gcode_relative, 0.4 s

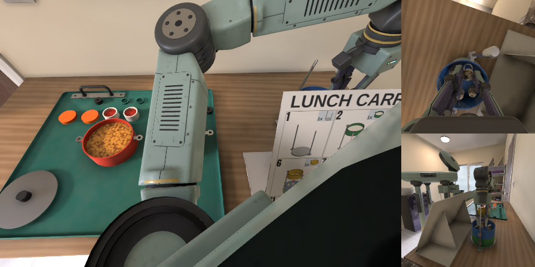R 304 -535 131, -5 -19 -98, -97 25 0, 24. Base. Head -33 55. Camera 216 -39 438, 48 -31 -82, -54 -84 0

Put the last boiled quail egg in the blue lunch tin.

G91 G1 X-0.8 Y-2.3 Z-35.2 A-0.1 B0.0 C0.5 S22.7
